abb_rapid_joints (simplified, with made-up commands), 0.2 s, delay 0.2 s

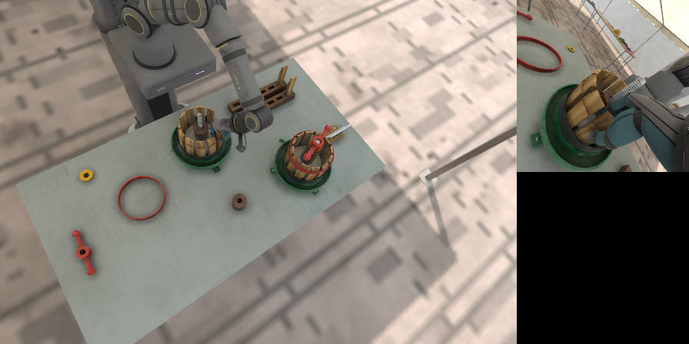R joints -29 52 -27 77 5 91 154, 450 29 908, -2 -4 -100, -87 -50 4, 12, tips 13 27 105, 20 51 106, 6 51 106. Torso joints 580. Base. Camera 856 -231 1775, -25 32 -92, 56 82 13
MoveAbsJ [-29.3,52.3,-26.9,77.2,4.9,90.6,154.1], v10, fine, tool0;
g_MoveTo 12.2;
Set_thumb [13.3,26.6,104.8];
Set_index [20.1,51.5,105.9];
Set_middle [6.0,51.4,105.9];
Set_torso [579.6];
Set_base [0.0,0.0,0.0];

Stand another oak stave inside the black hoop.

MoveAbsJ [-30.6,47.6,-28.0,77.5,3.1,94.5,153.1], v150, fine, tool0;
g_MoveTo 22.3;
Set_thumb [13.2,21.3,104.7];
Set_index [20.1,57.0,105.7];
Set_middle [6.1,57.0,105.6];
Set_base [0.0,0.2,0.0];
